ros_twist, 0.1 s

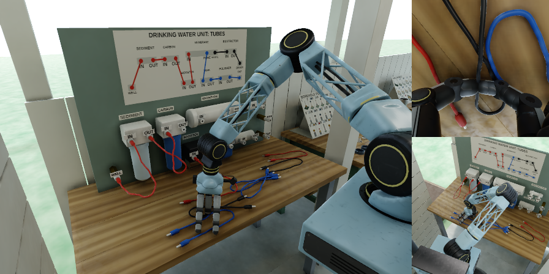R 582 155 3, 6 5 -100, -74 68 0, 0, tips 0 -14 156, 30 127 155, 0 4 158, -30 126 156. Base. Camera 8 627 636, 71 -58 -39, -64 -76 -3

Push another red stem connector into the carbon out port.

twist: {linear: {x: 0.000, y: 0.000, z: 0.000}, angular: {x: 0.00, y: 0.00, z: 0.00}}
gripper: {position: 0.000}
thumb: {thumb_x: 0.000, thumb_y: 0.000, thumb_z: 0.000}
index: {index_x: 0.000, index_y: 0.000, index_z: 0.000}
middle: {middle_x: 0.000, middle_y: 0.000, middle_z: 0.000}
ring: {ring_x: 0.000, ring_y: 0.000, ring_z: 0.000}
cmd_vel: {linear: {x: 0.000, y: 0.000}, angular: {z: 0.00}}
